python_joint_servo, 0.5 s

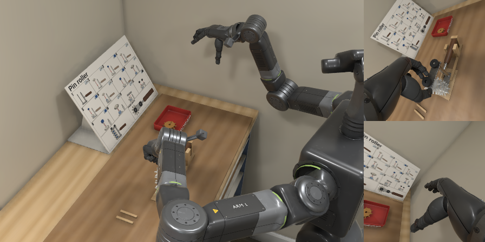R joints 67 13 -17 100 14 -102 19, 597 -182 331, 38 -1 -92, 92 0 38, 96, tips 15 -12 123, 21 106 124, 4 106 125, -13 107 122, -28 104 102. L joints 120 64 -118 118 82 -50 31, 455 231 158, 0 0 -100, -89 45 0, 33, tips 15 -22 124, 24 -71 126, 7 -70 125, -10 -41 66, -21 -40 59. Torso joints 317. Base. Camera -148 914 1100, 47 -61 -64, -78 -62 1
right.servo_j([1.173, 0.227, -0.299, 1.744, 0.251, -1.777, 0.329])
right.gripper.move(0.096)
right.move_thumb(0.015, -0.012, 0.123)
right.move_index(0.021, 0.106, 0.124)
right.move_middle(0.004, 0.106, 0.125)
right.move_ring(-0.013, 0.107, 0.122)
right.move_little(-0.028, 0.104, 0.102)
left.servo_j([2.102, 1.118, -2.058, 2.060, 1.433, -0.868, 0.543])
left.gripper.move(0.033)
left.move_thumb(0.015, -0.022, 0.124)
left.move_index(0.024, -0.071, 0.126)
left.move_middle(0.007, -0.070, 0.125)
left.move_ring(-0.010, -0.041, 0.066)
left.move_little(-0.021, -0.040, 0.059)
torso.move(0.317)
base.move(0.000, 0.000, 0.000)

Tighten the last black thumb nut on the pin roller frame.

right.servo_j([1.176, 0.227, -0.298, 1.743, 0.252, -1.778, 0.328])
left.servo_j([2.007, 0.869, -1.931, 2.120, 1.136, -1.512, 1.772])
left.move_thumb(0.015, -0.023, 0.124)
left.move_index(0.024, -0.070, 0.126)
left.move_little(-0.021, -0.039, 0.060)
torso.move(0.316)
